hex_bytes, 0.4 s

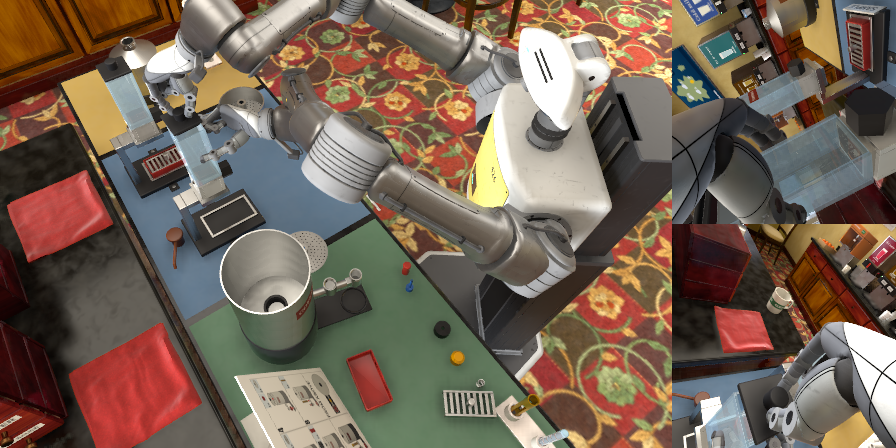R -304 661 674, 0 100 0, -98 0 19, 8, tips 16 35 134, 17 68 135, 7 48 67, -11 47 60. L -294 777 681, -82 21 -53, 54 -1 -84, 55, tips 13 -15 134, 26 -86 135, 7 -86 135, -11 -47 60. Base. Camera 1076, 0 85 53, 100 0 0

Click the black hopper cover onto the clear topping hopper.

800800800800800800FFF8008008008008008008008008008008008007DE7FF8008008008009CE800800800800800800800800800800800800800800800
